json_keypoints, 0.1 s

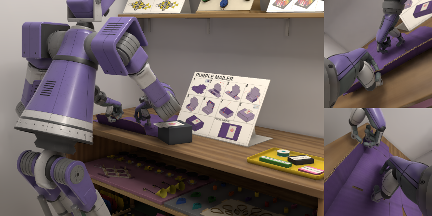R 511 42 12, 8 -2 -100, 35 94 1, 26, tips 16 19 107, 16 75 108, 7 44 74, -10 41 66. L 437 144 35, 19 -4 -98, -97 18 -19, 0, tips 17 -33 107, 19 -51 108, 7 -43 74, -10 -40 66. Base. Camera -1252 -1174 524, 83 52 -19, 53 -85 0
{"right": {"points": [500.9, 44.2, 131.9, 502.9, 20.9, 12.0, 518.8, 63.8, 12.7], "thumb": [16.3, 18.7, 106.5], "index": [16.2, 75.2, 107.8], "middle": [6.6, 43.6, 73.8], "ring": [-9.9, 40.5, 66.4]}, "left": {"points": [414.9, 148.9, 153.0, 427.6, 146.3, 33.3, 446.9, 142.7, 37.1], "thumb": [17.3, -33.3, 106.9], "index": [19.2, -51.1, 107.9], "middle": [6.5, -43.2, 74.1], "ring": [-9.8, -40.3, 66.2]}, "base": [0.0, 0.0, 0.000]}

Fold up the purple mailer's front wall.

{"right": {"points": [501.1, 44.2, 131.0, 503.0, 20.8, 11.1, 519.0, 63.9, 11.7], "thumb": [16.2, 18.4, 106.6], "index": [16.0, 75.4, 107.9], "middle": [6.6, 43.7, 74.0], "ring": [-9.8, 40.5, 66.5]}, "left": {"points": [414.9, 148.8, 152.6, 427.3, 146.1, 32.8, 447.0, 142.6, 36.7], "thumb": [17.8, -37.8, 105.9], "index": [19.6, -48.8, 106.9], "middle": [5.9, -43.4, 74.4], "ring": [-9.6, -40.3, 66.4]}, "base": [-0.1, 0.2, 0.000]}
